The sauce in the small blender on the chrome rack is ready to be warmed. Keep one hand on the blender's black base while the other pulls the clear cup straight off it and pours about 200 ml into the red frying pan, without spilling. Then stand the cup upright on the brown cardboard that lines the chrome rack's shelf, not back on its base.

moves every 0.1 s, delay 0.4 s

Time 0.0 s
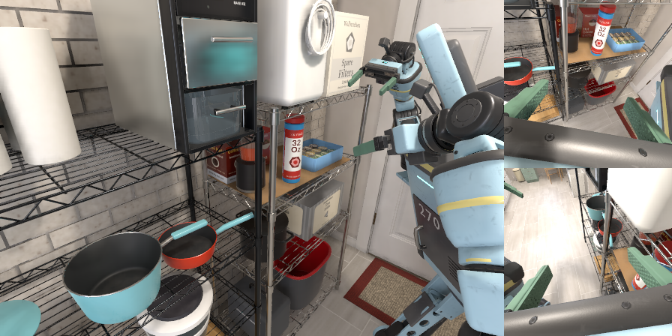C524 R593536495429552452438487577110e663573546 L566554393474551582596505527110e571583297

hold
R499504501
R497511503499501501500
R494522506498501502500e515518496
R492532509498502502500e527525492
R490539511497503502500e530530489
R488543513497503503500e530532486
R486546514497503503500
R485545516497504504500
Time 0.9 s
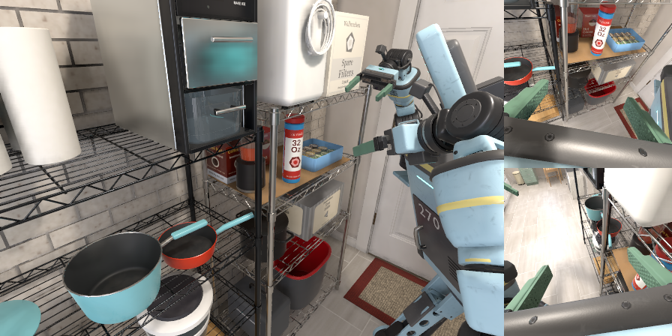C524 R591543496428550452439488578110e666578546 L566554393474551582596505527110e571583297

R484544517497505505500
R483542519498505506500
R481541521498506505500
R480540523498507504500
R478539524498509503500e507511491
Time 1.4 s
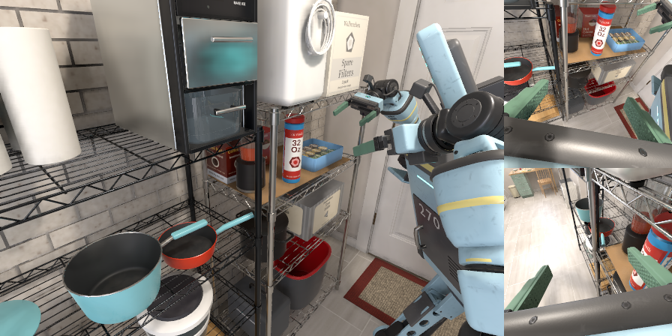C524 R584566504422542453444488582110e682595538 L566554393474551582596505527110e571583297

R476537525498511500500e503504497
R474536526497513498500e501488502
R472535527496514497500
R473534526495514496500
R474532524495514495500
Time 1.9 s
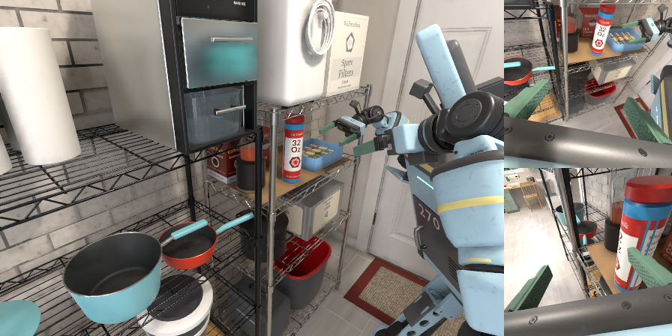C524 R573588515413533462456488589110e689605530 L566554393474551582596505527110e571583297

R477525521496513496500e486475514
R484518514497509497500
R491510508498505498500
hold
R499501501500501500500
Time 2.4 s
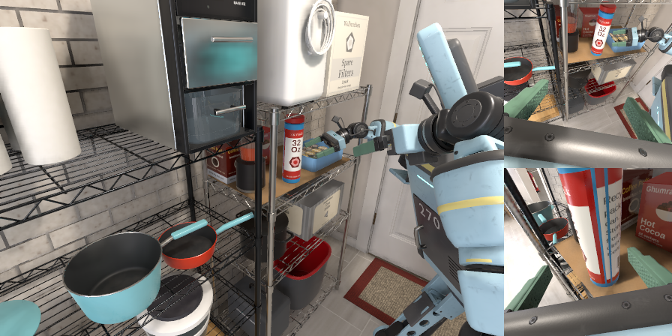C524 R559604527409535480477496597110e687596534 L566554393474551582596505527110e571583296

hold
hold
hold
R493501499
R486502498
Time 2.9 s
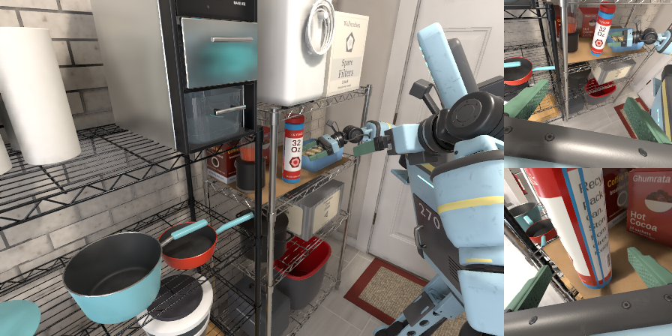C524 R555610531408537487486500599110e683591537 L566554393474551582596505527110e571583296

R477504497
R472505497
R473505496499500500500
R478503496499500500497
R483502498
R486502498500500500494
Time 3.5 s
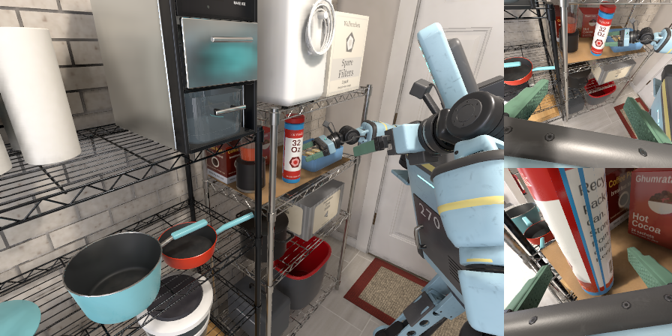C524 R551610531408537487486499599110e677590541 L566554393474551582596505527110e571583296

R490501499
R495500499500500500494
R499500500
R500500500500500500494
hold
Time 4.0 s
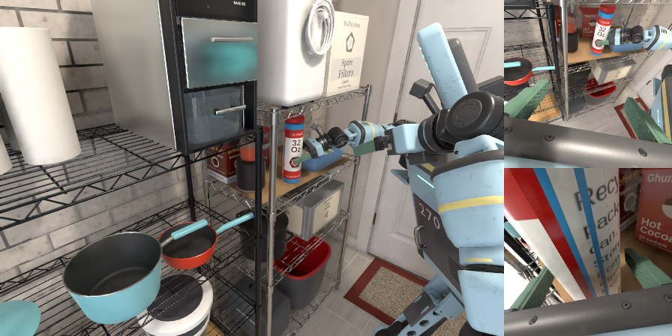C524 R537612529408537487486500599101e665590546 L566554393474551582596505527110e571583296

R500501500500500500494
hold
R500500500500500500494
hold
R500499500500500500494
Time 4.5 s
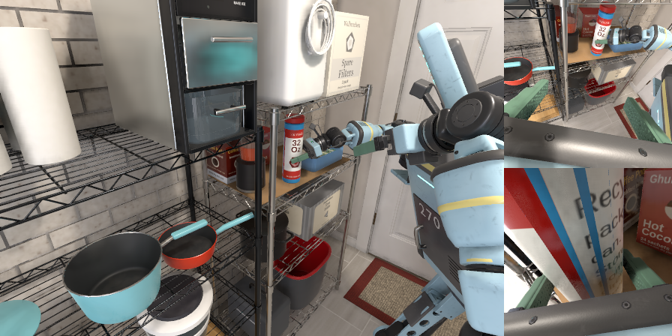C524 R536612529408537487486500599089e664590547 L566554393474551582596505527110e571583296

hold
R500499500500500500494
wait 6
R500496500
R500493502
R498490511500502500500e499502500
R496489521500505501500
R494490531500508501500
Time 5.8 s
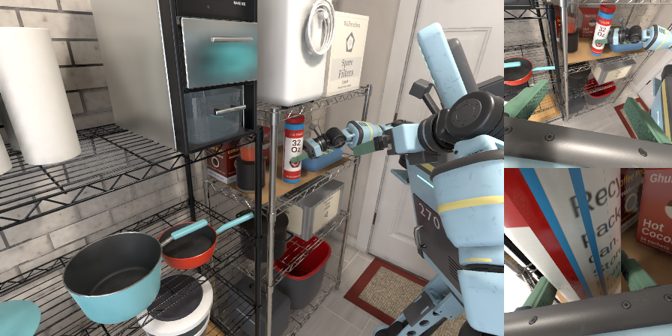C524 R536612529408537487486500599078e664590547 L566554393474551582596505527110e571583296

R492493539501510501500
R491497542500511501500
R491499542500512501500
R492499540500512500500
R493499536501511500500
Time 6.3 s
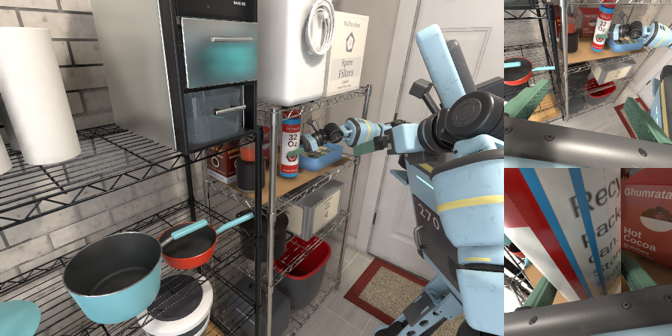C524 R533609539408538495495500600078e663591547 L566554393474551582596505527110e571583297

R494499531501510500500e492506502
R495499526500508501500
R497499521500507501500
R498499516501505501500
R499502509501503500500
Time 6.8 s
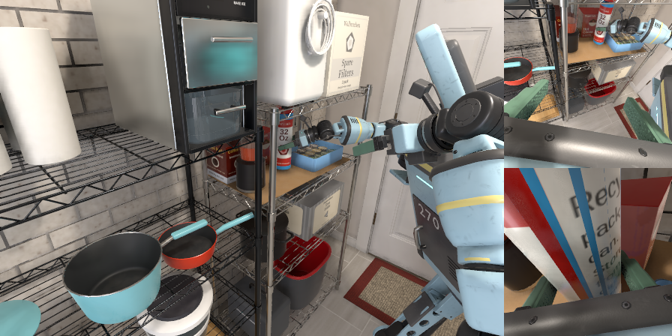C524 R528609561409538515516500599078e657590549 L566554393474551582596505527110e571583297

R499503503500502500500
R500503500
R501502499
hold
hold
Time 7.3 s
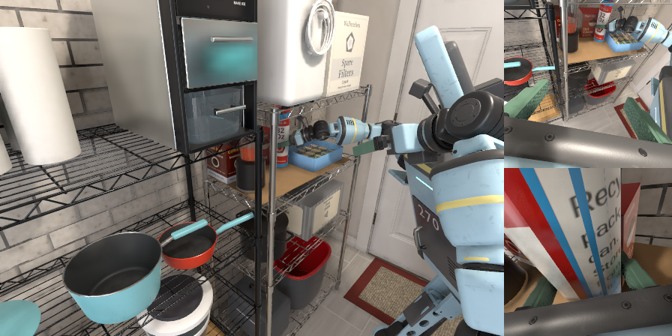C524 R527611570411537524526500597078e654592550 L566554393474551582596505527110e571583297

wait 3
R501499499
hold
hold
R501501499
R501503499500500500521
hold
hold
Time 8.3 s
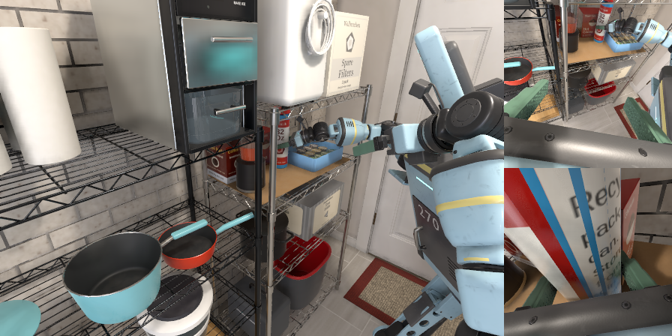C524 R527612570411537525527500596078e654592550 L566554393474551582596505527110e571583297

hold
hold
R505500499
R511498497
R520497494
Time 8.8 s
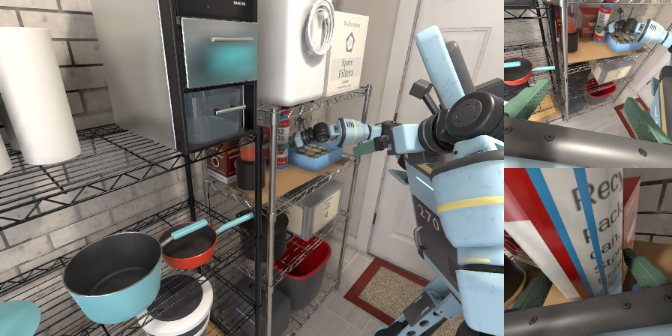C524 R527613570410537525527500596099e654592549 L566554393474551582596505527110e571583297

R526497491500499500500
R529498483500497500500
R527500473500495500494e529503489
R517502464500491501500e523502491
R504502458500486501494e511494496
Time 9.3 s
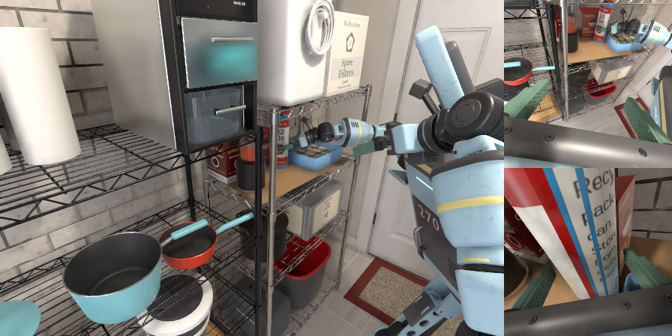C524 R531612569411537525527500596099e659593548 L566554393474551582596505527110e571583297

R488504459500484499500
R474502464500484498494
R465501469500485498500
R461502475500486497494
R459502481500489497500
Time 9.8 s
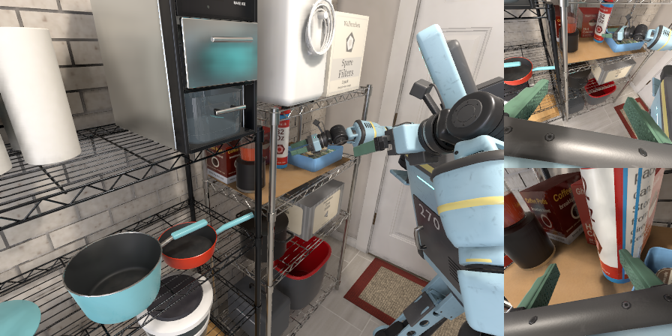C524 R542613551407537510510500599087e671593544 L566554393474551582596505527110e571583297

R459502487500492498494
R462502492500494498500
R466503496501496498494
R470503497501497499500
R473503498500498499494
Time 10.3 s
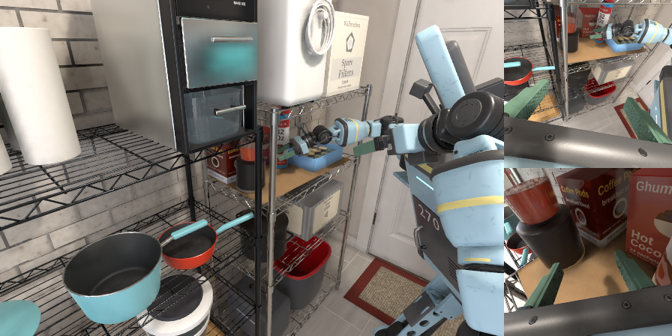C524 R522614536410541486485500599069e652586550 L566554393474551582596505527110e571583297

R476503499500499499500
R479503500500500499494
R483503500501500499500
R487503499501500499494
R492503498
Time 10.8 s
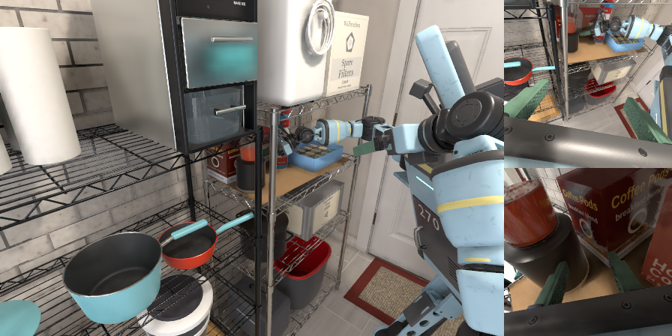C524 R505615534413544480478500598057e632587551 L566554393474551582596505527110e571583297

R497502499500500499494
hold
R500500501500500500494
hold
R500500501500501500494
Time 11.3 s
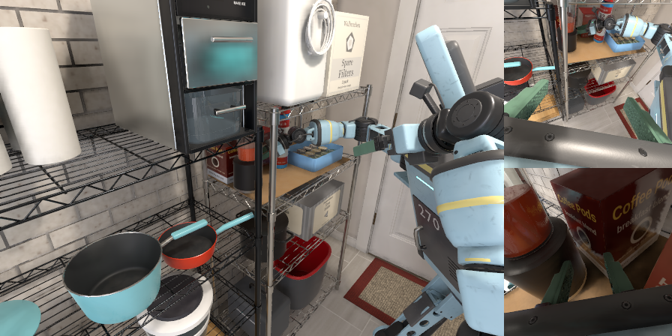C524 R498616533413545480477500597039e624587550 L566554393474551582596505527110e571583297

R500500500
R500500499500500500494
hold
R500500500500500500494
hold
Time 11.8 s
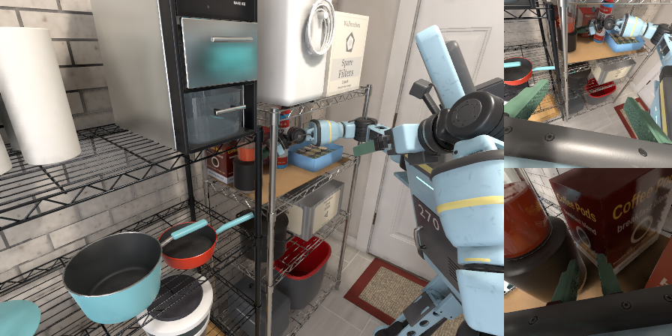C524 R498616534413546480478500598026e624588550 L566554393474551582596505527110e571583297

R500500500500500500495
hold
R500500500500500500497
hold
R500500500501499500495 L500500500500500500496
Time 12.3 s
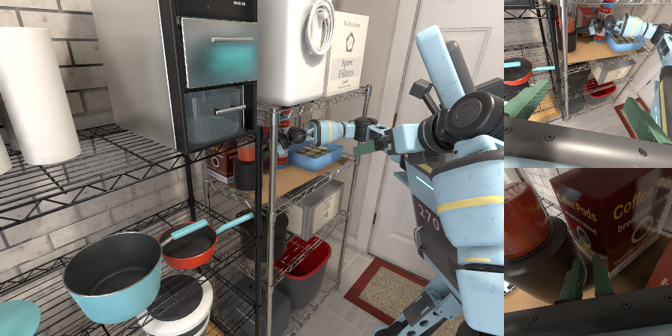C524 R498616533413546480478500597009e624588550 L566554393474551582596505527110e571583297

R500500500514493503500 L501499505503501499500
R500500501532484507500 L502497513506502498492
R500500501543478510500 L503495522511503497500
R500500501545477510500 L505493529515504495492
R500500500546477510500 L506492531517505493500
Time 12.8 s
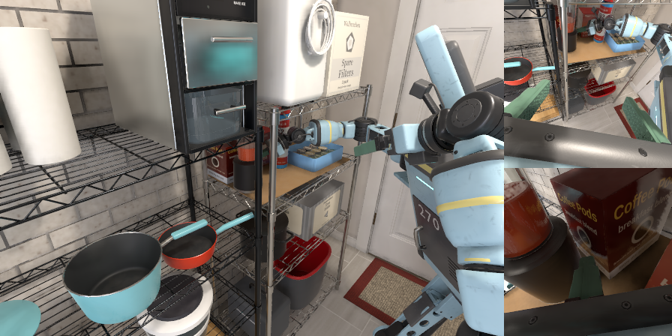C524 R498616533413546480476497597000e624588550 L566554393474550583596505527106e571583297

R500500499546476510500 L506492530517506492492
R500500499546476510500 L506492527517506492500
R500500500545477510500 L506492525516506491491
R498500499532484507500e498498500 L506493524516506490500
R495501498514493504500 L505494523515506489490
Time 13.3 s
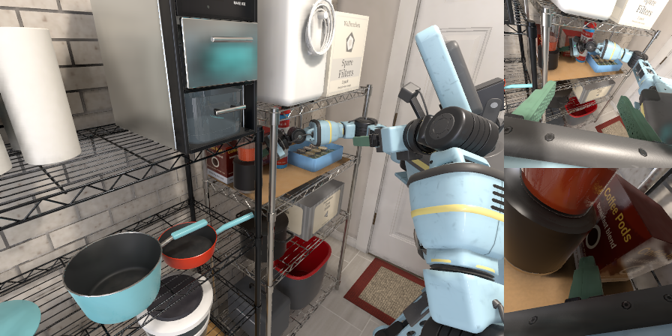C524 R498616534413545480451428549000e624588550 L569550407484531594598490520083e567590304

R490503496 L504495520514506489500
R486506495500500501500 L503497519514506488490
R484504494499500502500e485499498 L502497518514506488500
R485504494 L502498517513506488488
R486502494500500502500 L501500516512507487500
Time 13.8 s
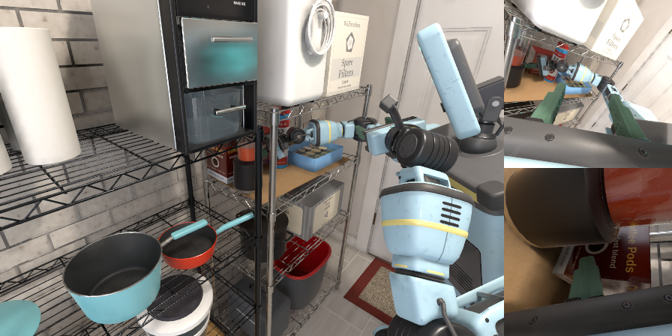C524 R497617533413545480456411490000e623587550 L572547420498503600595469503063e564603316

R488504493 L500502516511507486487
R492503494499500501500 L499505516511507486500
R497501494 L499506516511507486486
R501501492500499500500 L498510517509508485500
R501501490 L497513517508508485485
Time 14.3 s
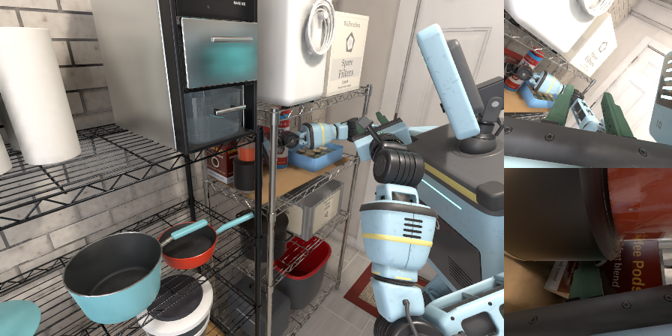C524 R489619529412542479459409490000e615588549 L572546430508479597584450482034e565618329

R498501492500496499500 L497518518507508484500
R494501493500493499500 L498521520506508484500
R494500495500494500500 L498517516504506489500e510512506
R496500496500497500500 Le493492486
L500501500500500499500e483479474
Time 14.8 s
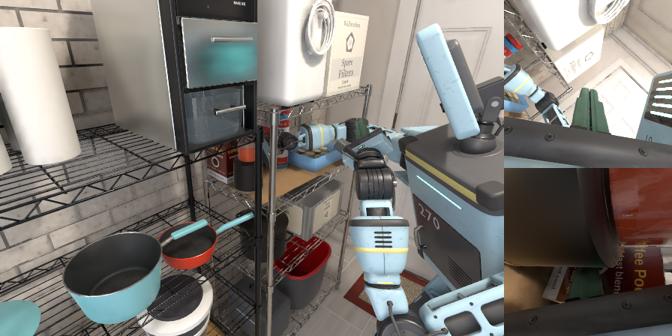C524 R487619527411541479460409490000e613588548 L571551438512461591567435463000e572634342

Le482476474
Le485476477
R499500498500498500500 L499504502500501499500e491484485
R495500497500495499500 L498518512500504493500
R492500495500493499500 L496532524499506487500
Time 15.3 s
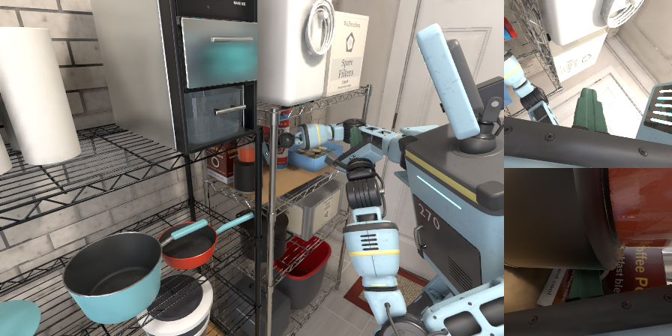C524 R485619526414542473460409487000e611588547 L571557444512453587552428454000e574636342

R495500494500494500500 L493540531498504485500
R500500494500496500500 L487542532496500486500
R504500492 L481543530494496488500
R506500489 L477542527493492489500
R506500490 L475540524493490490500e472465487
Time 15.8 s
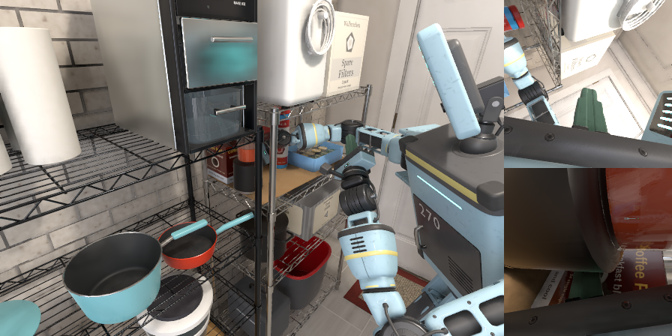C524 R484619524416543466460410484000e608589546 L570566451511452587539422452000e574636341

R506500492 L471539520493488491500e467453488
R506500492 L467540516492486491500e474458495
R507500491 L466541513491484491500
R507500491 L468540509491484491500
R507500491 L469537506492485491500
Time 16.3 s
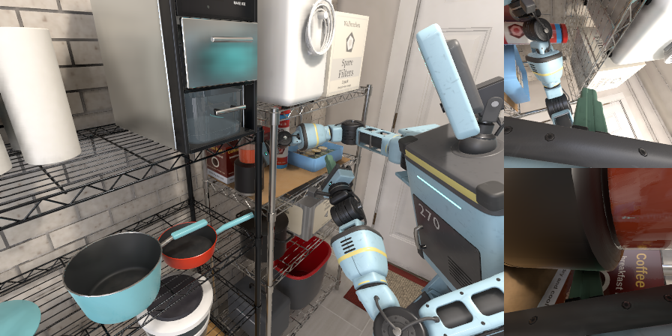C524 R485619521417543465461410483000e609590546 L560587466494460591527411462000e573635344

R506500492 L470536503492485490500
R504500494 L472536500493484490500e498494511
R503500496 L473536497493484490500
L475535496493485490500
L481529495495488492500
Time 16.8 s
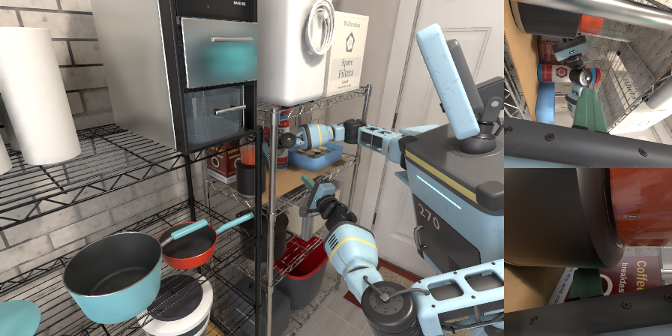C524 R488619518417543465461410483000e611589547 L541610472460478589517403484000e566622345

L487520495497491494500
L492511496498495496500
hold
hold
hold
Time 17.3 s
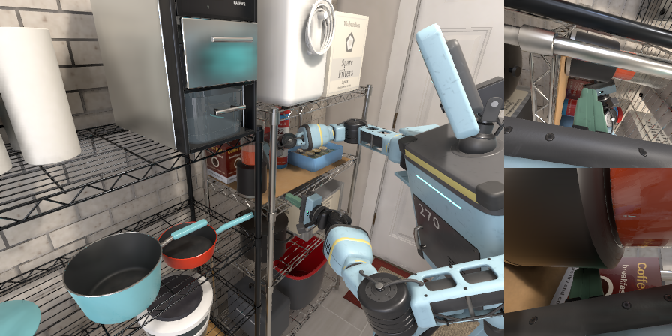C524 R489619517417543465461410483000e612589548 L528628470436496577503400497000e566622351

hold
hold
L501499500
hold
hold
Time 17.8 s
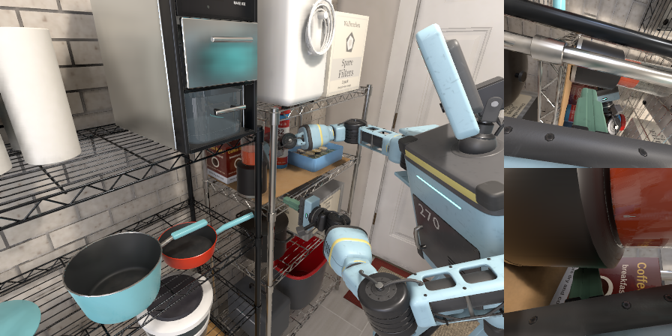C524 R489619517417543465461410483000e612589548 L527629470434498575501400499000e566623352

L500499499
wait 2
R499500497500498499500
R496500495501496498500
R492499494501493497500
R489499493501492497500
R489499493502492497500
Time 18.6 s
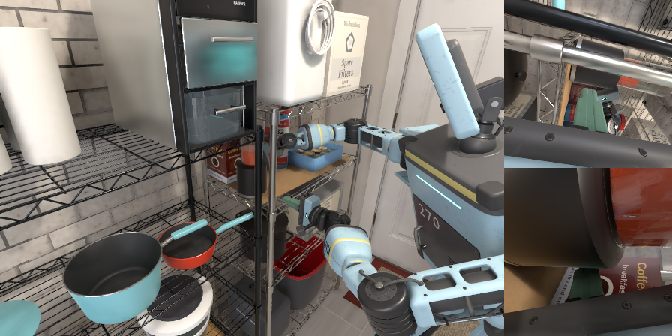C524 R489619517417543465461410483000e612589548 L527629470434498575501400499000e566622352

R492500493502493497500
R498499493501496498500
R504500491
R509499490500499500500e507495503
R511499490
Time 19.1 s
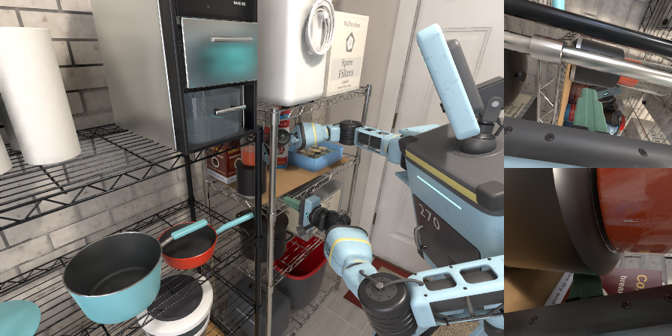C524 R485619515422547458459412478000e605590545 L527629469434498575501400499000e566622352

R511499490 L501500500
R511499490
R511499490
R510499490
R509499491
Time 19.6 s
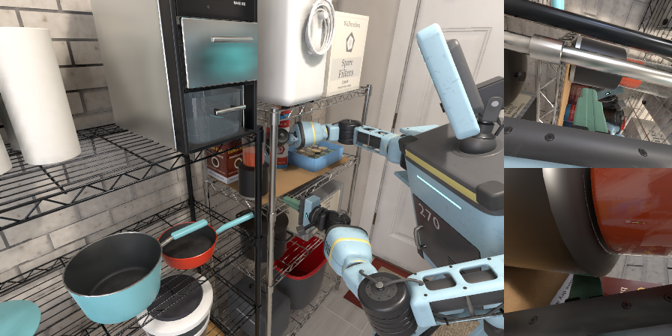C524 R486619511426549454458413474000e605588545 L527629470434498575501400499000e566622352

R507499494
R504499496
hold
hold
R502499501
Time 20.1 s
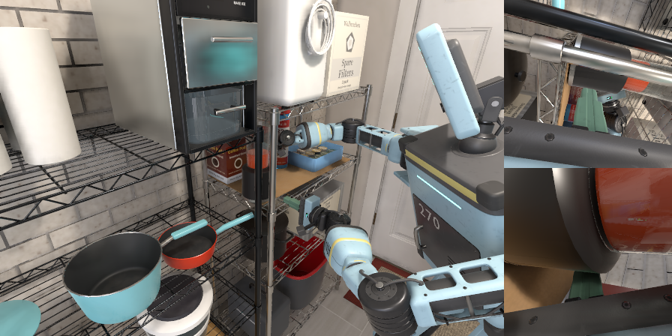C524 R491619507426549454458413474000e609588547 L527629470434498575501400499000e567622352

R502499505
R504498512
R508497516499501501500
R520493513498502503500
R532487508497502505500
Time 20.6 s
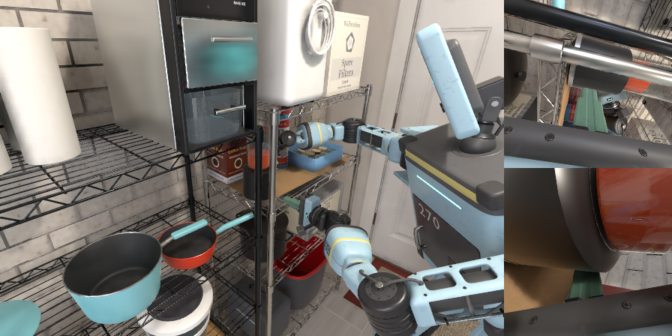C524 R492619506426549454458413474000e610588547 L527629470434498575501400499000e567622352

R541482505497502506500
R542482502497502507500
R535486501497502506500
R525490500494503502533
R512494500480508492500
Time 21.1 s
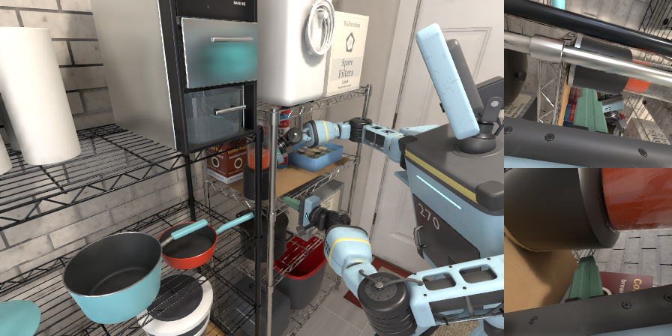C524 R499617511424546454461411476000e620587550 L527629470434498575501400499000e567622352

R503498500465514483540e504502501
R500500500458518478540
R500500500457518477540
R500500500457518477540
R500500500456518477540
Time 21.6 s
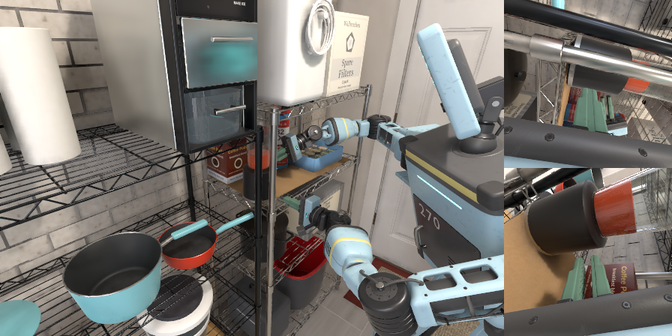C524 R517609513418536455463407495017e638585551 L527629470434498575501400499000e567622352

R500500500456518477535
R500499500459517479500
R501495498473511490500
R502489496487504502500
R503482494493502511500
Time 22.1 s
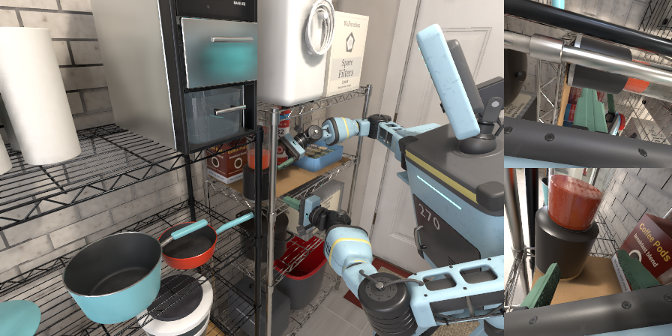C524 R517609513418536455443458570089e638584551 L527629470434498575501400499000e566622352

R503477491493503515500
R501474484494505514500
R499474478495507513500
R497481478496507509500
R496489482498506504500
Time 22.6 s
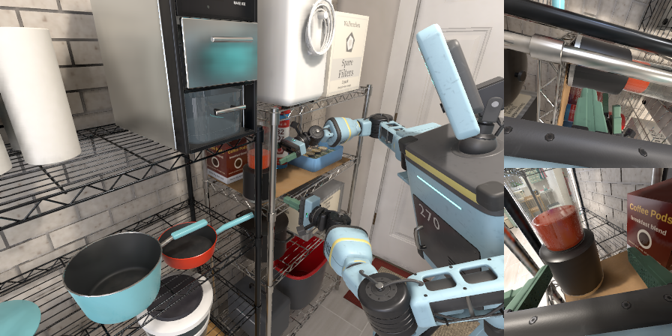C524 R518604511415525454452500588110e641584551 L527629470434498575501400499000e566622352

R495495486500505501500
R497497492500503501500
R499498497
hold
hold
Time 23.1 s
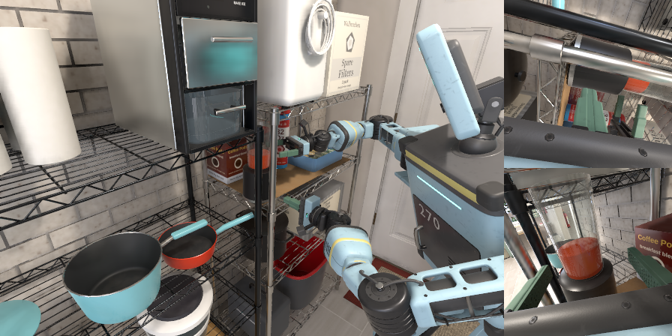C524 R517593501407503462462500593110e640585551 L527629470434498575501400499000e566622352

hold
hold
R500500501
hold
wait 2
R495500497 L496500504
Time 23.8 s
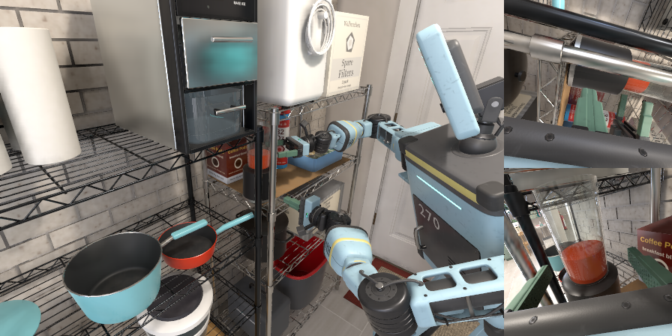C524 R516592499406502465465500594110e638584551 L527629470434498575501400499000e566622352

R489500494 L492500509500501500500
R482500489 L487500516e500494515
R478500486500500499500 L483500519500502500500e500493519
R478500486 L483499520e502494520
R480500488 L484500518500502500500
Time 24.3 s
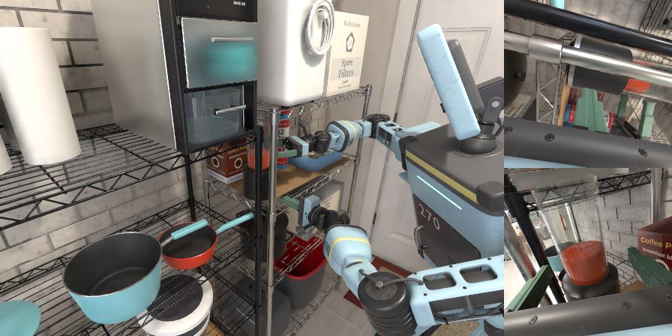C524 R515592498406502465465500594110e637584551 L526629471434498575501400499000e566622352

R483500491 L489499515
R486500494501500500496 L492501510
R489500495 L494500508
R491500497500500500495 L495500506
R494500498 L496499505
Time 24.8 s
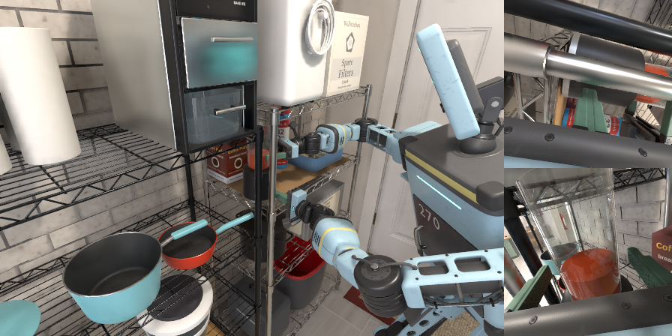C524 R504592491406502465465500594110e624588550 L517629480437498578501400499000e567620362

R497500500500500500495 L496499504
hold
R500500500500500500495
hold
R500500500500500500495
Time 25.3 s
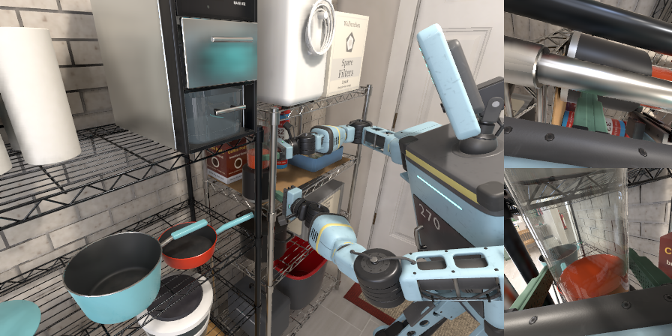C524 R499591489406502465465500594096e618590549 L515629484437498578501400499000e569619367

hold
R500501500500500500495
hold
hold
hold
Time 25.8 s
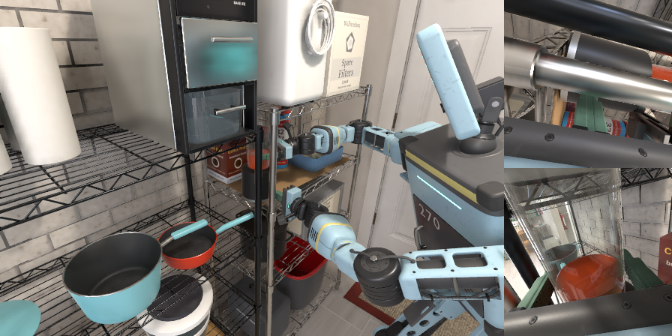C524 R499591489407502465465499593087e617590549 L515629484437499578501400499000e569619368

hold
hold
hold
Re501505500
hold
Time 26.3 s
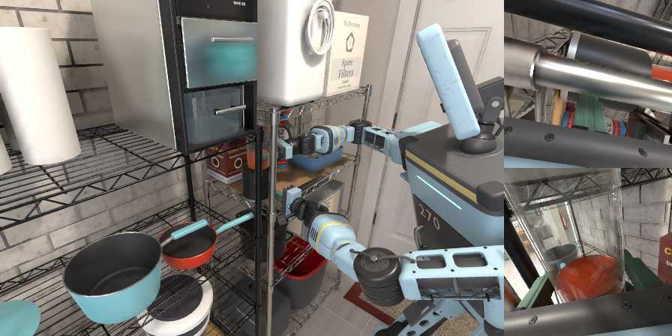C524 R499591489407502465465499594087e617590549 L515629484437499578501400499000e569619368

R499501499e499508499
Re499508499
R500501500500500499500
R500501500e499506499
Re500511499
